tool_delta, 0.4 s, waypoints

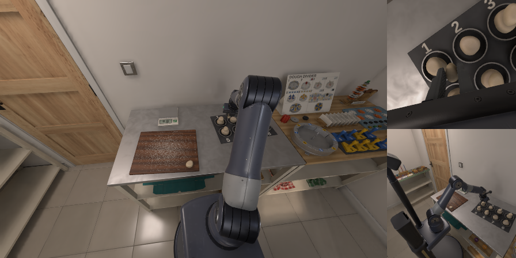R 248 604 671, 5 92 38, 99 0 -11, 22. Base. Head -10 48. Camera 707, 0 74 67, 100 0 0

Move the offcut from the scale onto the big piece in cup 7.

R484644499484500537499 B500500500
